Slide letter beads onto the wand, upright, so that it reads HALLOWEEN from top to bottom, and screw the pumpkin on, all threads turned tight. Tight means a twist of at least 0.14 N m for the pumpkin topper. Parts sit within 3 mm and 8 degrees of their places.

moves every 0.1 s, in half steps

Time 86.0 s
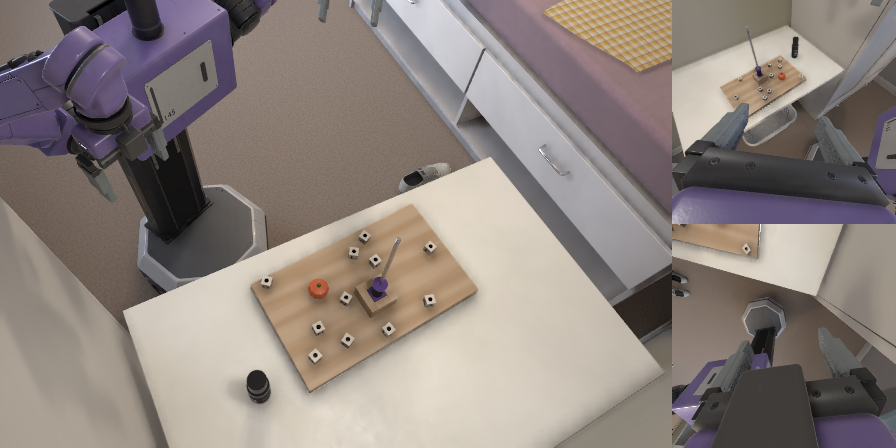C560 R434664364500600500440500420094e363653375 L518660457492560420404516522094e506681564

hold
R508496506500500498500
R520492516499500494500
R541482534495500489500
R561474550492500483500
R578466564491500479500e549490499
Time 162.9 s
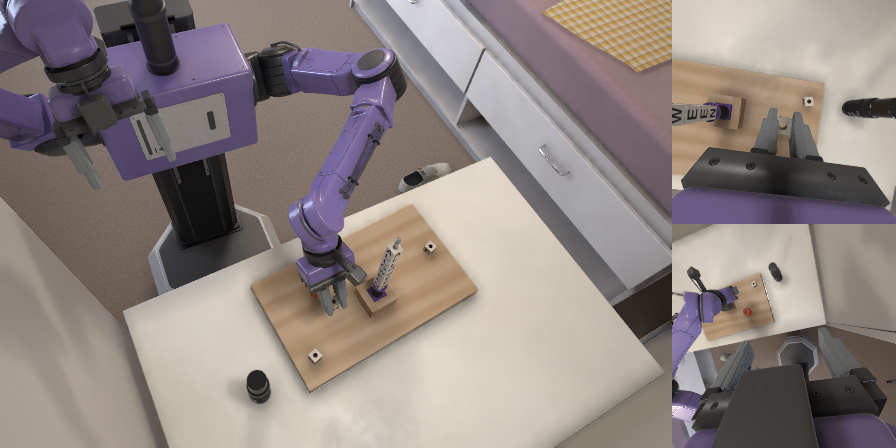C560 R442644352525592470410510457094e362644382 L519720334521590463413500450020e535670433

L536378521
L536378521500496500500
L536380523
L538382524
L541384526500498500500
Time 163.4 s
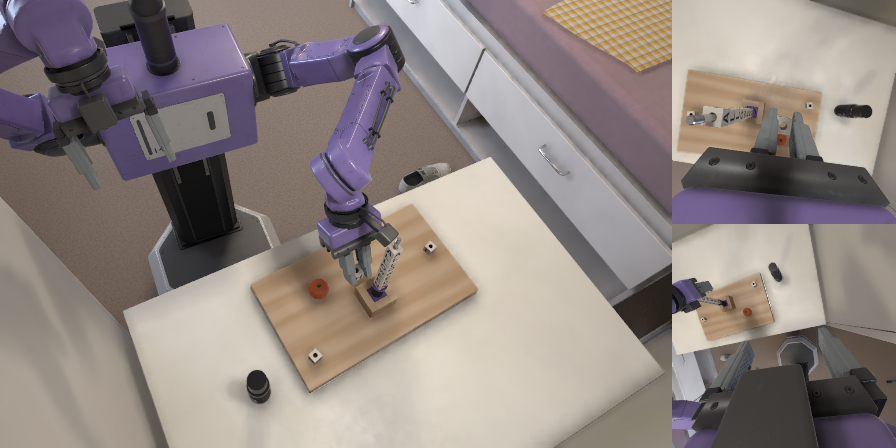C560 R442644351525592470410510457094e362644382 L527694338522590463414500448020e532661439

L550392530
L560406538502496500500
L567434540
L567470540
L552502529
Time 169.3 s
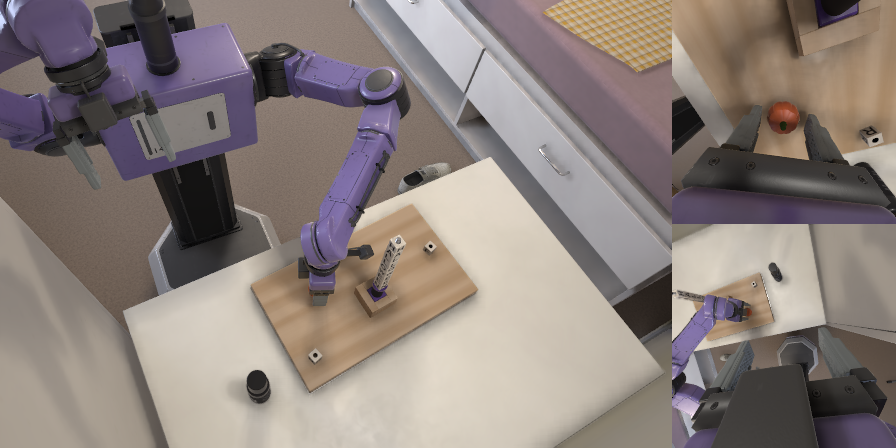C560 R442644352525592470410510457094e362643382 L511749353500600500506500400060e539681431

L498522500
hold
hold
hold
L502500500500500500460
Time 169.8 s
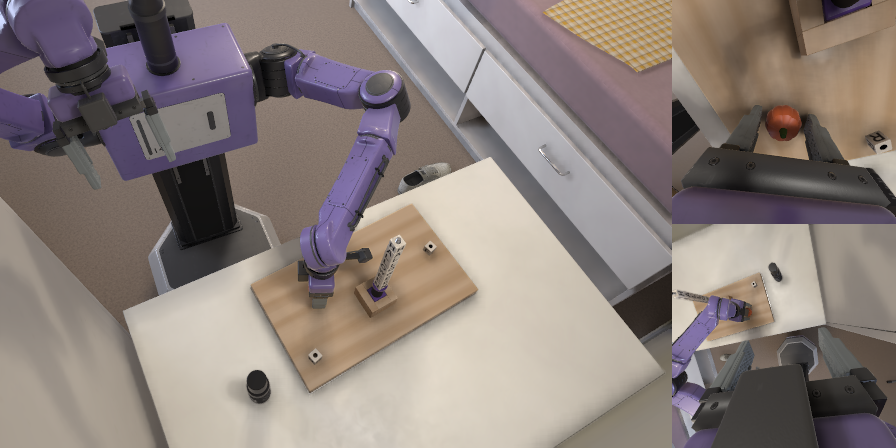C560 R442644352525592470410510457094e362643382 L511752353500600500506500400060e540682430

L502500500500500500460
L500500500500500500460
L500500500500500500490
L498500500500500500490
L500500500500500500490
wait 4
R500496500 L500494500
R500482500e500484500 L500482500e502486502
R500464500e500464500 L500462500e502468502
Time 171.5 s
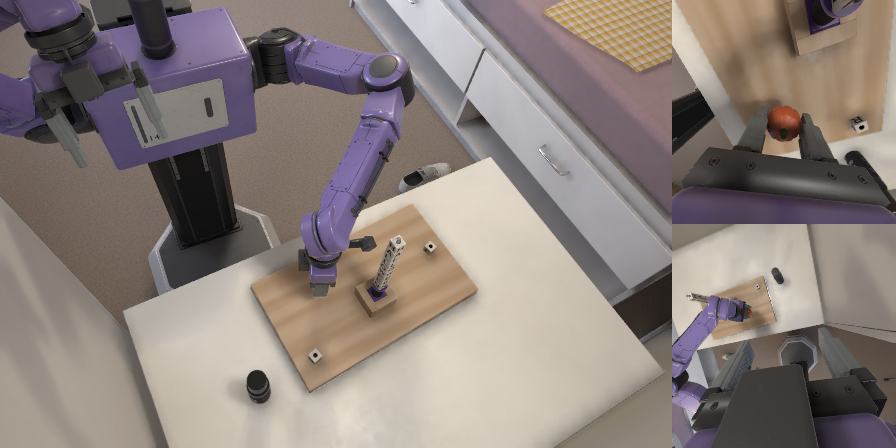C560 R442630352525592470410510457094e363631383 L511738353500600500506500400044e540670431

hold
hold
L500500500
hold
hold
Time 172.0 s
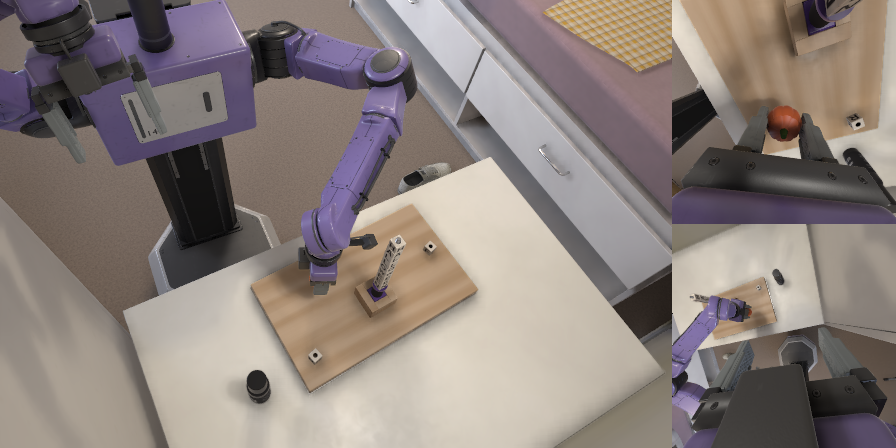C560 R442629351525592470410510457094e363629382 L511737353500600500506500400044e540668430

hold
L500474500500498500500
L502448500500494500500
L506414499500474500500
L512398499500452500500
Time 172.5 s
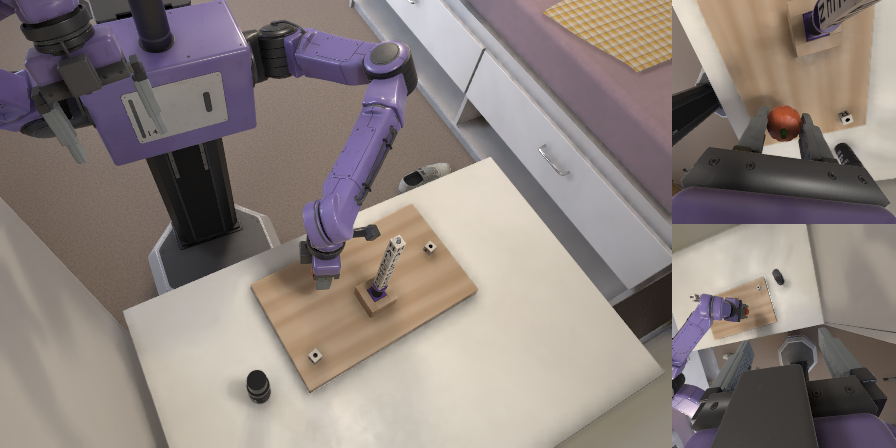C560 R442629351525592470410510457094e363629382 L512727353500600500515500401044e539665431

L520388499500428500500
L524388499500414500500
L526392498500406500500
L524394499500404500500
L524396499500404500500
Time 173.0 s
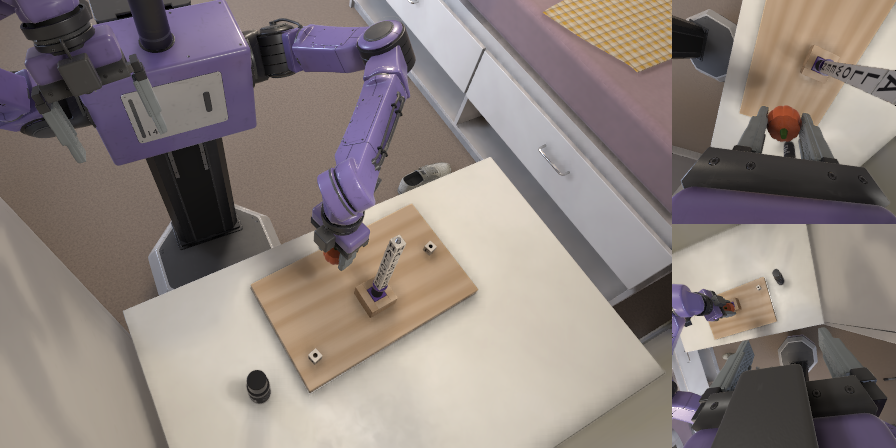C560 R442629351525592470410510457094e363629382 L517703352500600500573500431044e536656434

L524396499500406500500
L528400498500406500500
L532404497500406500500
L540414497500404500500
L551424497500404500500
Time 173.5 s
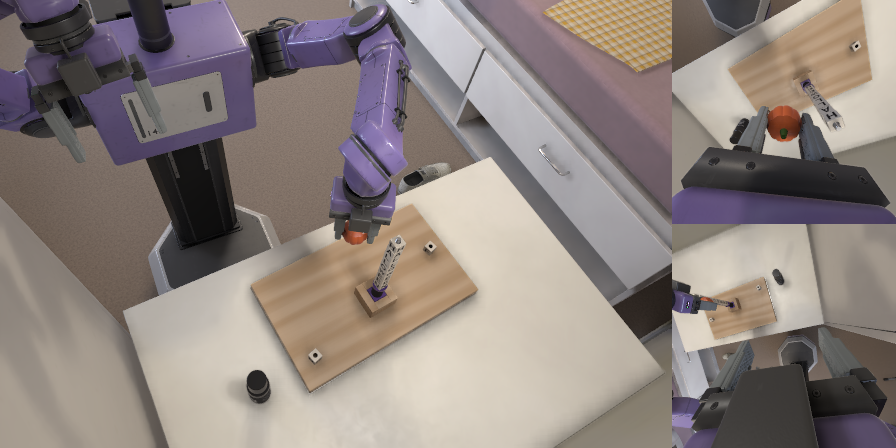C560 R442629352525592470410510457094e363629382 L524682352500600500600500498044e529648433

L565444495500404500500
L576460493500406500500
L581486494500414500500
R500500500 L576506493500428500500
L554520496500452500500
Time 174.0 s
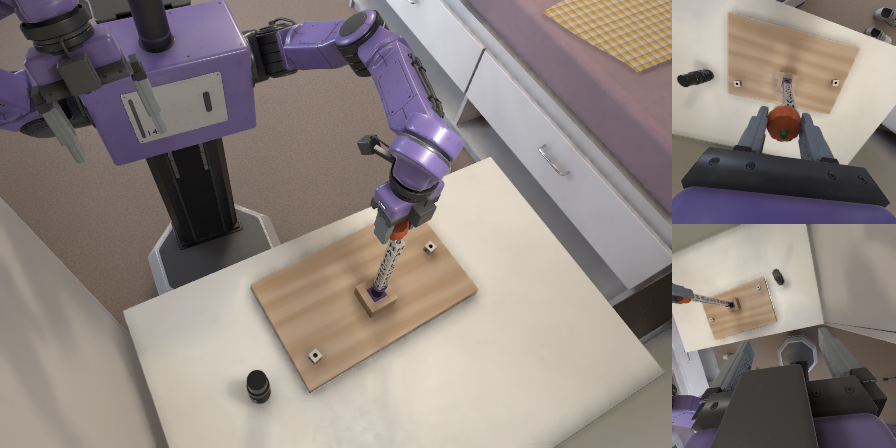C560 R442629351525592470410510457094e363629382 L540677351499600500581501559044e525648429

L530524497500474500500
L510518500
L500512500
hold
hold
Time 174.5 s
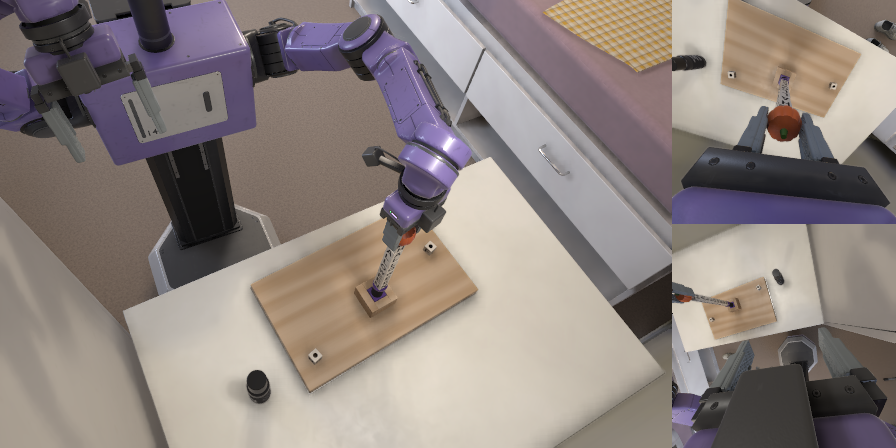C560 R442629352525592470410510457094e362629382 L542680350499600500576501565044e527650429

L500500500
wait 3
L500502500
L502506500
L502510498
L500512500
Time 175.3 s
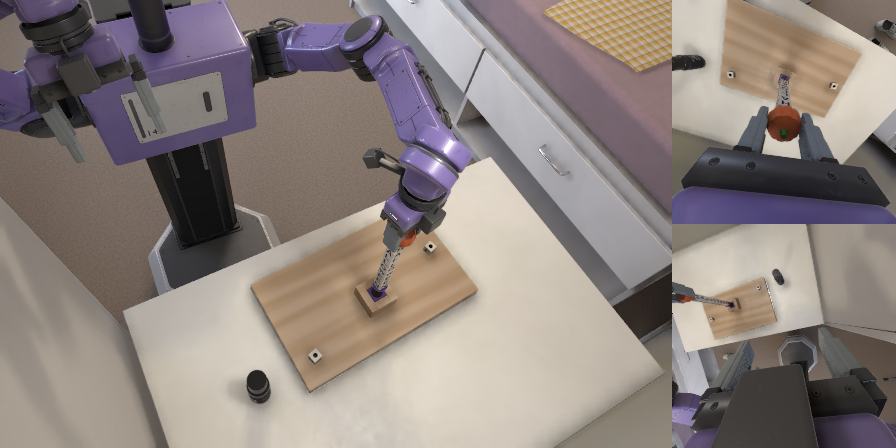C560 R442629352525592470410510457094e362629382 L543681350499600500576501565044e527650429

L500512500
L500500500
hold
hold
hold
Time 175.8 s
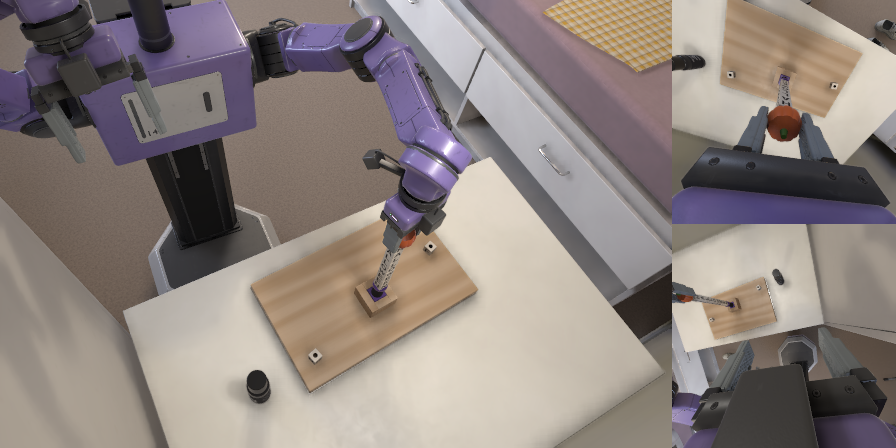C560 R442629351525592470410510457094e362629382 L543681350499600500576501565044e528650429

hold
hold
hold
hold
hold
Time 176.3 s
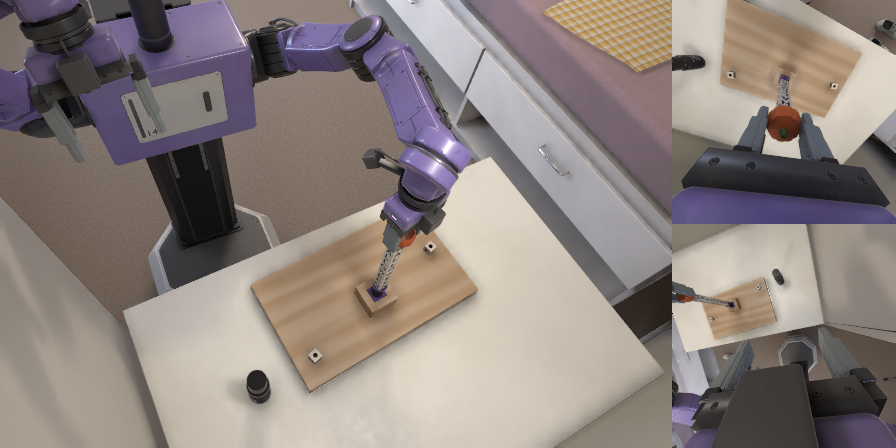C560 R442629352525592470410510457094e362629382 L543681350499600500576501565044e528650429

hold
L497498503500500498500
L497500503
L497502503
L500508500
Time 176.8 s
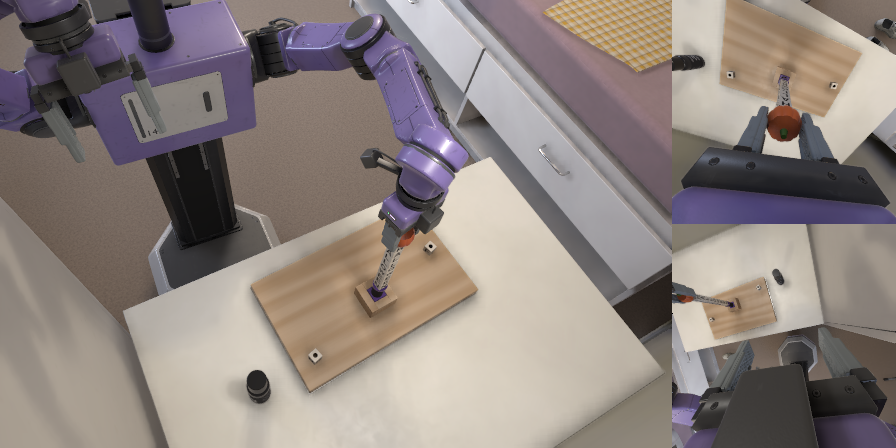C560 R442629352525592470410510457094e362629382 L542681350500600500576500565044e528650430

L500510500
hold
L500504500
L500500500
hold
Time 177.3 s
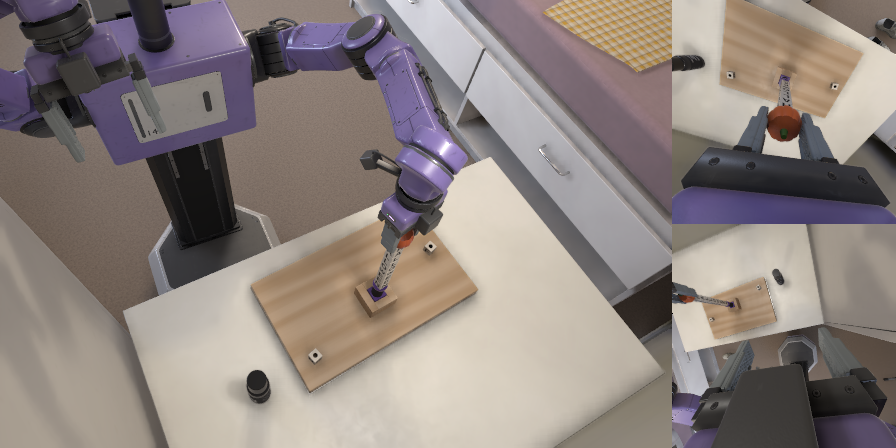C560 R442629352525592470410510457094e362629382 L542682350500600500576500565044e529650430

hold
hold
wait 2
L502500500500544500506
L502500500502586500500
L500500500502620500500
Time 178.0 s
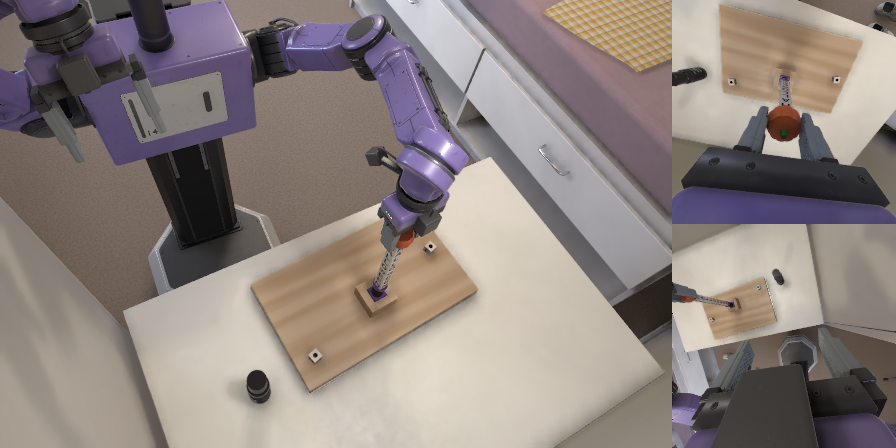C560 R442629352525592470410510457094e362629382 L542682350500600500588501547044e528650430

L500500500502626498500
L500500502502628498500
L500500502502628498500
L502500502502628498500
L502500500500628498500
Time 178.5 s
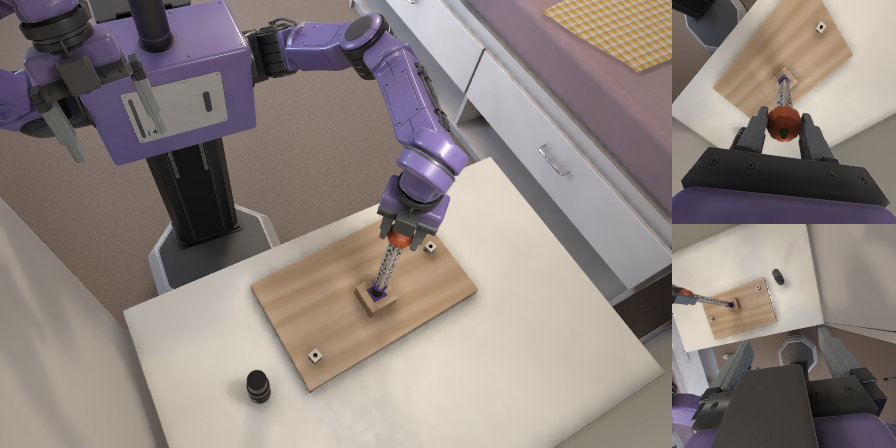C560 R442629352525592470410510457094e362629382 L542682350499600500589501454044e528650430

L502500500500628498500
L500500500500628498500
L500500500500630498500
L502500500500630498500
L502500500500628498500
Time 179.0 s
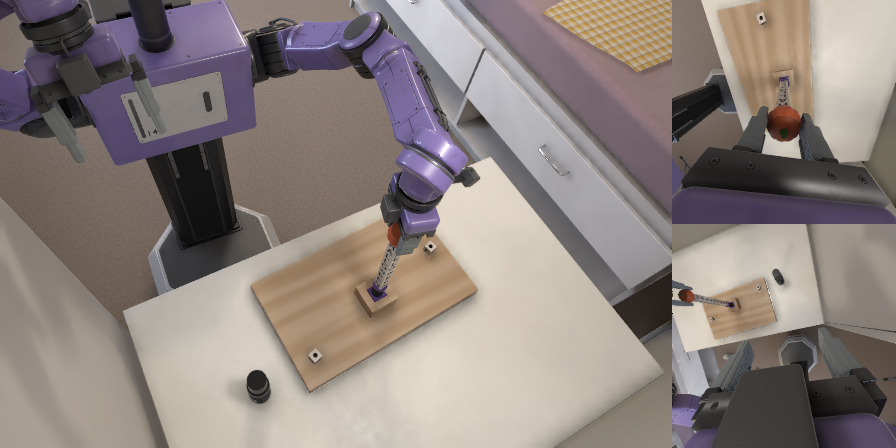C560 R442629352525592470410510457094e362629382 L542682350500600500511500401044e527649430

L502500500500628498500
L500500500500628500500
L500500500500628500500
L500500500500628500500
L500500500500628500500
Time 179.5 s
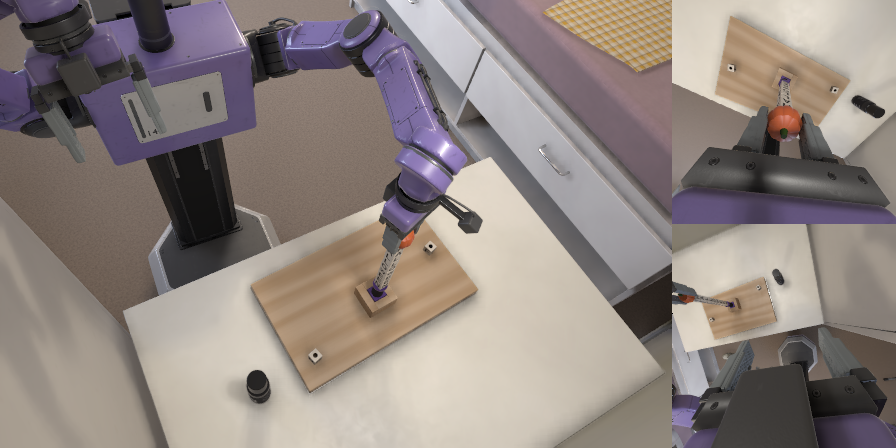C560 R442629351525592470410510457094e362629382 L542682350501600500424500435044e527649430

L500500500502628500500
L500500500502628500500
L500500500502628500500
L500500500502628500500
L500500502502628500500
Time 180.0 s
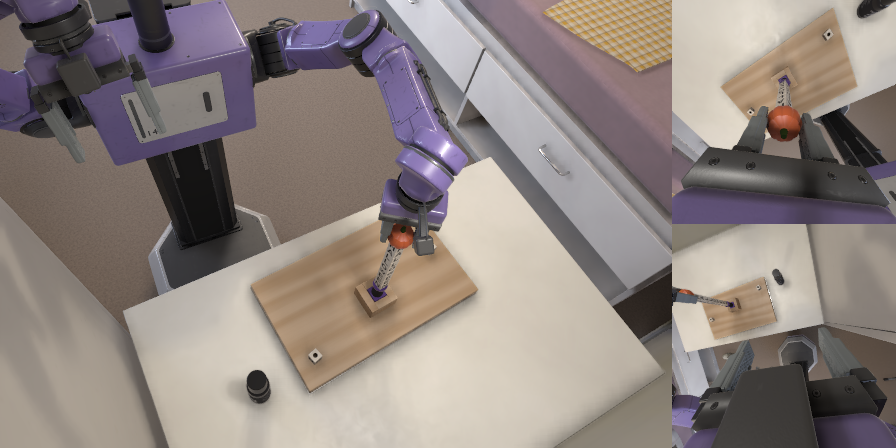C560 R442629351525592470410510457094e362629382 L542682350500600500404500527044e527649430

L500500502502628500500
L500500502502628500500
L500500500500630500500
L500500500500630500500
L500500500500628500500
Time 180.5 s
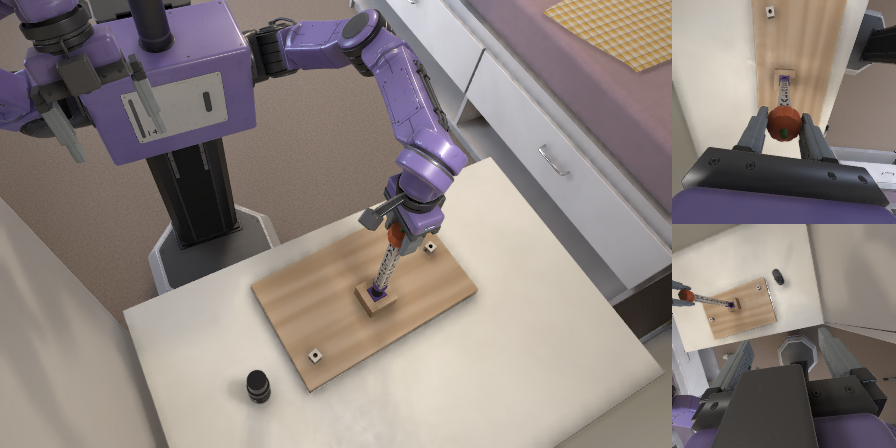C560 R442629351525592470410510457094e362629382 L542682350500600500469500595044e527648430

L500500500500628500500
L500500500500622500510
L500500500500586500508
L500500500500544500500
hold
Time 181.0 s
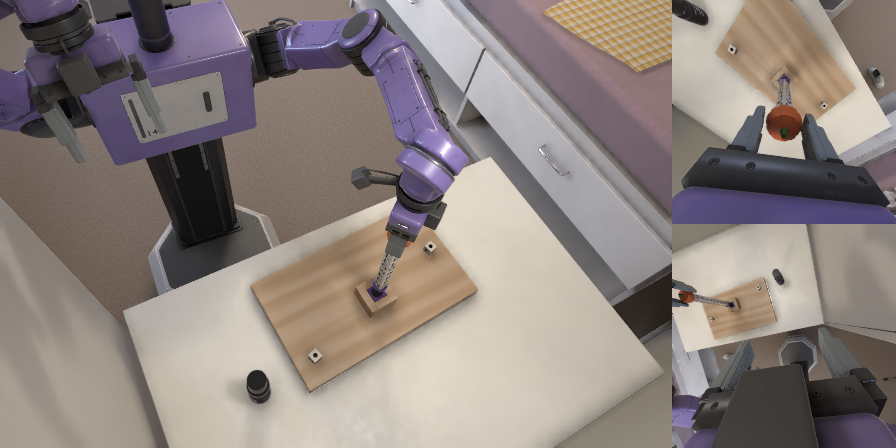C560 R442629352525592470410510457094e362629382 L542682350500600500543500590052e527648430

L500500500500494500500
L500500500500452500500
L500500500500408500500
L500500500500374500500
L500500500500364500500
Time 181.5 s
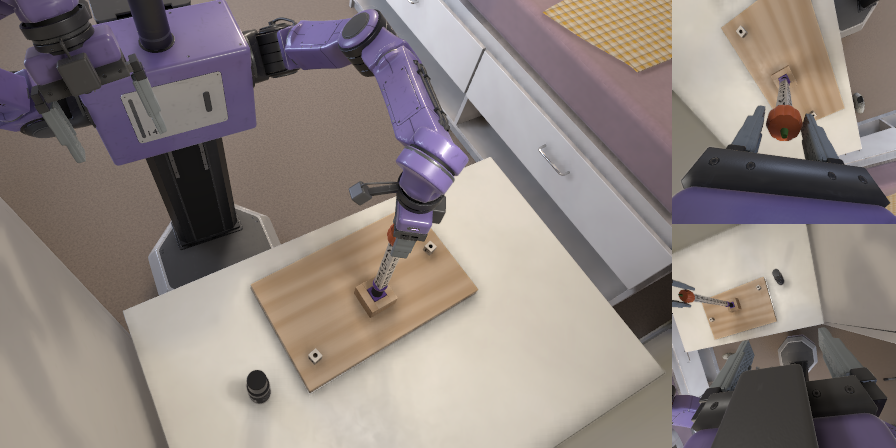C560 R442629352525592470410510457094e362629382 L542682350500600500502500600052e527648430

L500498500500362500500
L500498500500362500500
L500500500500364500500
L500500502500364500500
L500500502498364500500
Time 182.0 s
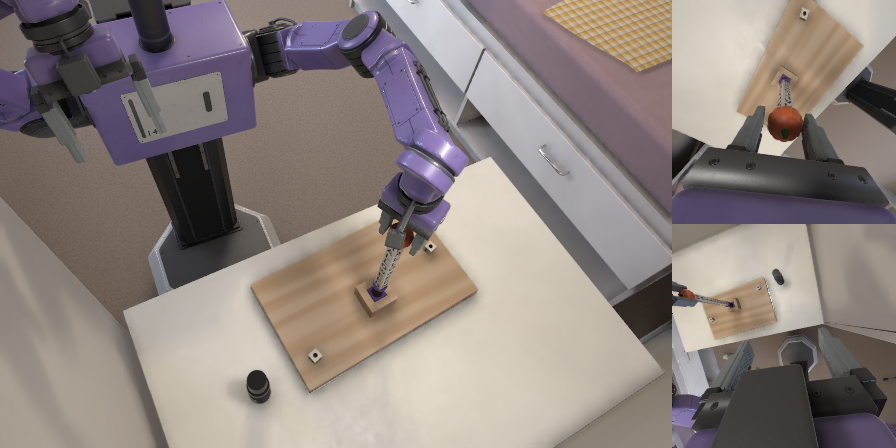C560 R442629352525592470410510457094e362629382 L542682350500600500414500552052e527649430

L500500502498362500500
L500500500498362500500
L500500500500362500500
L500500500500362500500
L498500500500362500500
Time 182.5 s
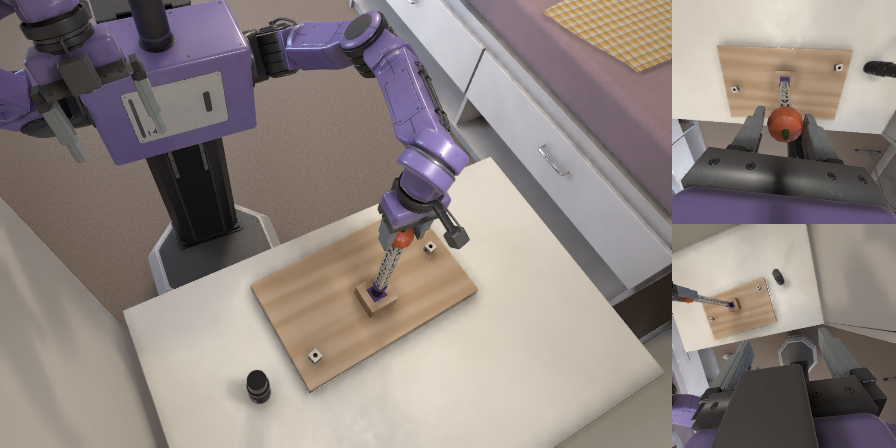C560 R442629352525592470410510457094e362629382 L543682350500600500412500452052e528649430

L498500500500362500500
L500498500500362500500
L500498500500364500500
L500500500500364500500
L500500500500364500500
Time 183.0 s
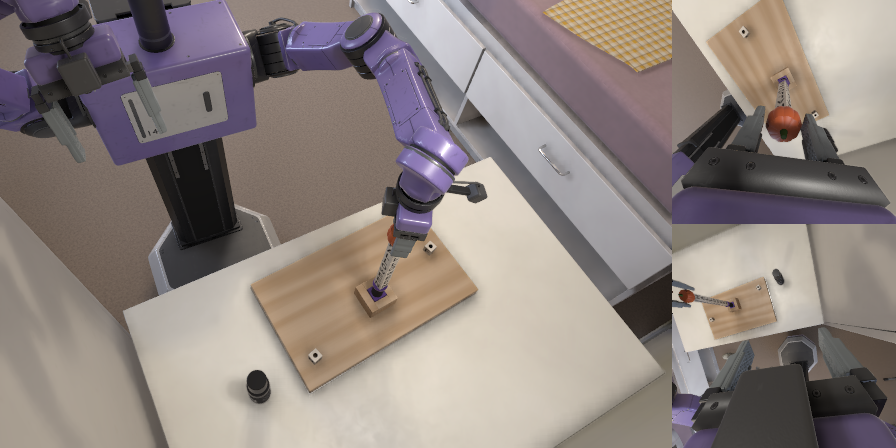C560 R442629352525592470410510457094e362629382 L542682350500600500498500400052e528650430

L500502500500362500500e498498500
L500500500500362500500
L500500500500362500500
L500498500498362500500
L500500500498362500500
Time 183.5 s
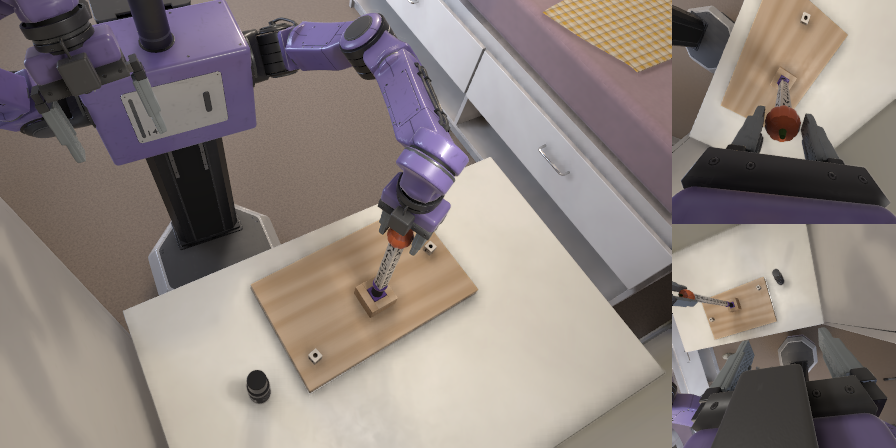C560 R442629352525592470410510457094e362629382 L542682350500600500586500448052e528650430

L500500500500364500500
L500500502500364502500
L498500500500362500500
L498500500500370500500
L500500500500408500500
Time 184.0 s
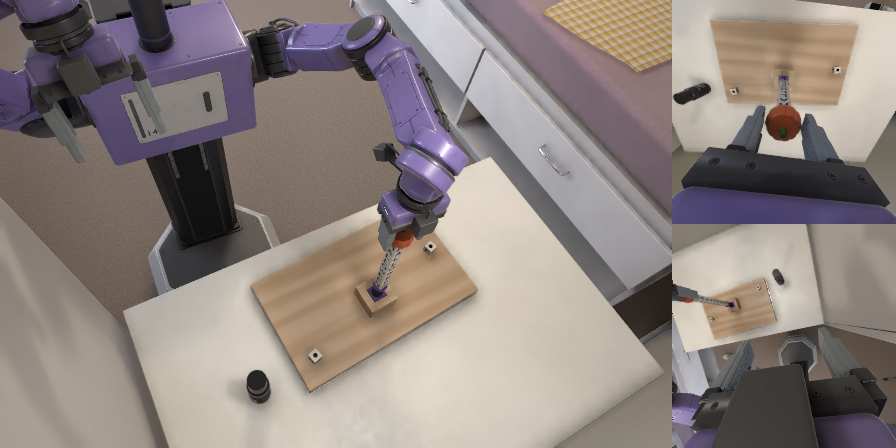C560 R442629351525592470410510457094e362629382 L542682350500600500588500548052e528650430

hold
hold
L498500500500498500497
L498500500500500500500
L498500500500500500497
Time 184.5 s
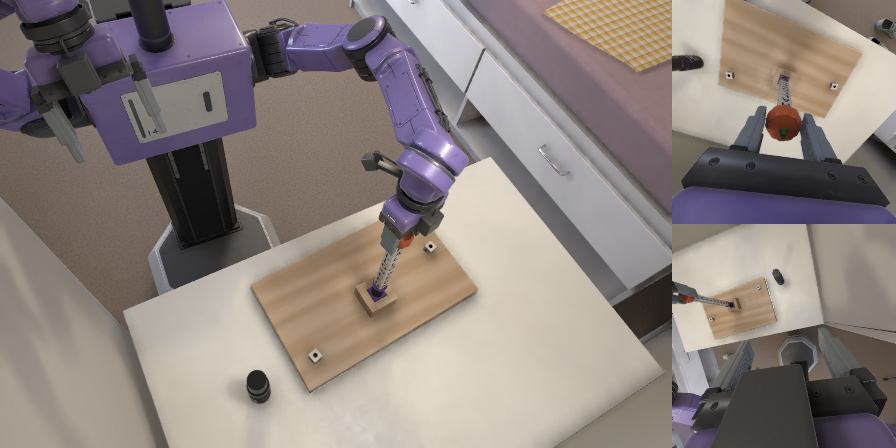C560 R442629352525592470410510457094e362629382 L542682350500600500576500565049e529651430

hold
L500498500500500500497
hold
L500498500500500500497
hold
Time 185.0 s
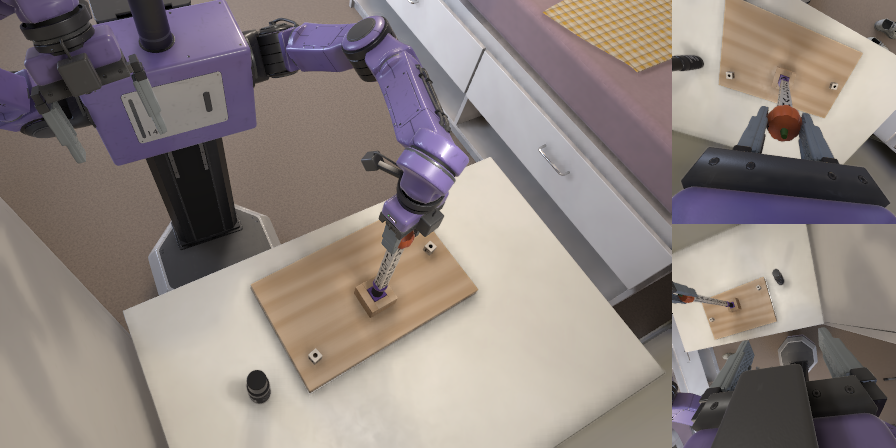C560 R442629351525592470410510457094e362629382 L542682350500600500576500564044e529651429

hold
L500500502500500500497
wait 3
L500500500500548500500
L500500500500594500500
L498500500500630500500
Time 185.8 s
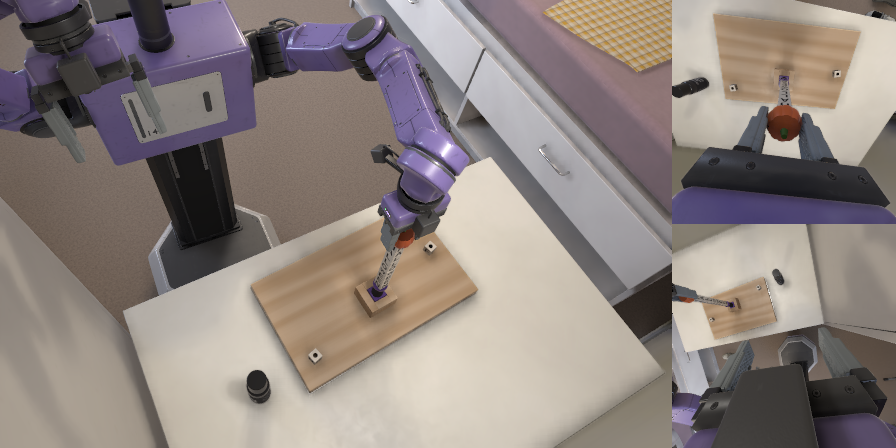C560 R442629352525592470410510457094e362629382 L542682350500600500593500536044e529651430

L500500500500636500500
L500500500500638500500
L500500500500638500500
L500500500500638498500
L500500502500636498500
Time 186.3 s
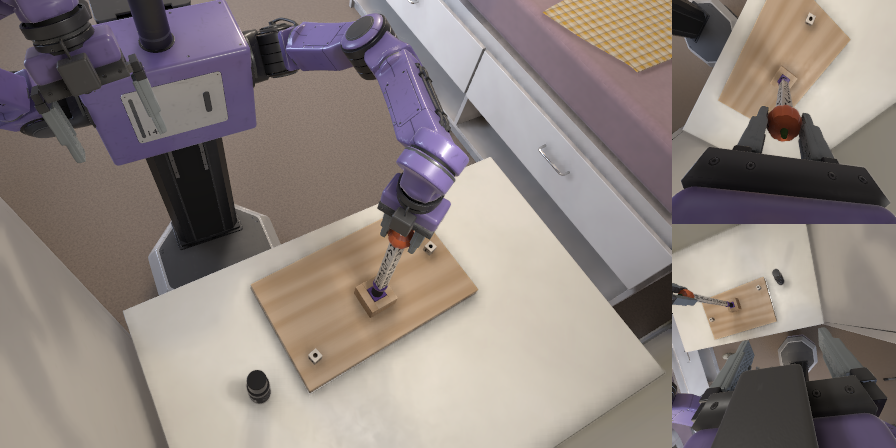C560 R442629351525592470410510457094e362629382 L542683350500600500578500437044e528650430

L500500502500636498500
L500500500500636500500
L500500500500638500500
L500500500500638500500
L500500500500638498500
